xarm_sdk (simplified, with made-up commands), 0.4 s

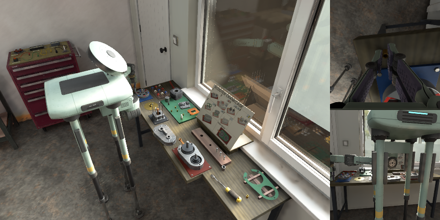R 443 632 23, 0 0 -100, 99 -11 0, 10. Base. Camera -76 -1260 1209, 33 73 -60, 90 -44 -4
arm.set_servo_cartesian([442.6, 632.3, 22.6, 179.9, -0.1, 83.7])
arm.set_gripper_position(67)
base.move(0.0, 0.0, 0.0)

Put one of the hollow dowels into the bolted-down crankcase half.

arm.set_servo_cartesian([442.6, 632.3, 30.7, 179.9, -0.1, 83.7])
arm.set_gripper_position(0)
